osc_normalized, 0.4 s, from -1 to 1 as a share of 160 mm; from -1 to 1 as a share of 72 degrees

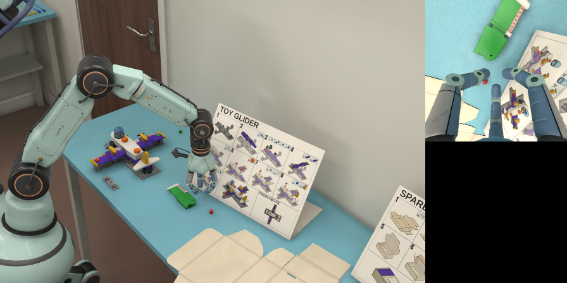R 429 -228 69, 0 1 -100, 100 0 0, 25, tips 0 -21 146, 18 10 147, -18 10 147. Base. Camera -445 -1431 1300, 50 65 -57, 80 -61 0

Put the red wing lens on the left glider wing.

[-0.010, -0.313, -0.172, 0.000, 0.000, 0.000, 0.64, 0.000, 0.000, 0.000, 0.000, 0.000, 0.000, 0.000, 0.000, 0.000, 0.000, 0.000, 0.000]
